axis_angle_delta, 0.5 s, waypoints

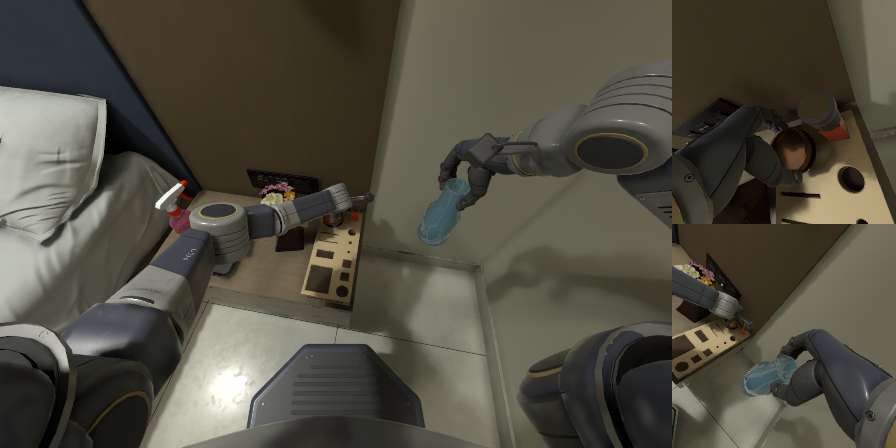R 404 -215 433, 0 0 -100, 98 17 0, 33, tips 15 22 124, 24 70 125, 7 70 125, -10 43 56, -22 42 51. L 643 10 65, -1 4 -100, -99 -17 1, 67, tips 15 -3 125, 24 -85 125, 6 -86 125, -10 -43 56, -22 -42 51. Base. Head 0 54. Camera 106 -1 758, 58 0 -82, 0 -100 0

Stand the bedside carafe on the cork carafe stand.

right position: 0.0 0.0 0.0; rotation: -1.00 -0.09 0.01 0.1; gripper: 1.9; thumb: 0.2 3.1 -1.0; index: -0.2 -1.7 -0.5; middle: -0.1 -1.4 -0.5; ring: 0.0 -0.1 0.0; little: 0.0 0.0 0.0
left position: 0.1 -0.1 -0.8; rotation: 0.84 0.55 0.01 1.7; gripper: 5.2; thumb: 0.1 -1.9 0.0; index: -0.1 0.9 0.0; middle: 0.0 0.9 -0.1; ring: 0.0 0.0 0.0; little: 0.1 0.1 0.0
base: 0.0 0.0 0.0
